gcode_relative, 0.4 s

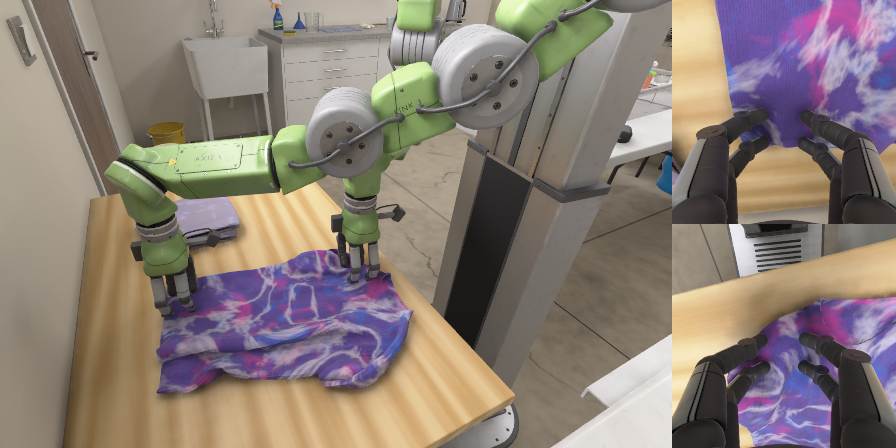R 263 3 16, 0 1 -100, 6 100 1, 34, tips 19 -25 147, 18 25 146, -18 25 146, -18 -25 146. L 602 -21 17, 0 0 -100, 7 100 0, 34, tips 18 25 146, 18 -25 146, -18 -25 147, -18 25 146. Base. Camera 493 528 518, -27 -78 -57, -95 32 1

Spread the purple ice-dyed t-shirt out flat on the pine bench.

T1 G91 G1 X-0.2 Y0.2 Z-1.0 A0.0 B0.0 C0.0 S28.5
T1 M100 (thumb) 0.0 5.4 -2.0
T1 M100 (index) 0.0 -6.9 -1.7
T1 M100 (middle) 0.0 -6.9 -1.6
T1 M100 (ring) 0.0 6.3 -1.6
T2 G91 G1 X-0.2 Y0.4 Z-1.5 A0.0 B0.0 C0.0 S30.0
T2 M100 (thumb) 0.0 -4.6 -1.5
T2 M100 (index) 0.0 7.6 -2.1
T2 M100 (middle) 0.0 7.9 -2.1
T2 M100 (ring) 0.0 -8.1 -2.2
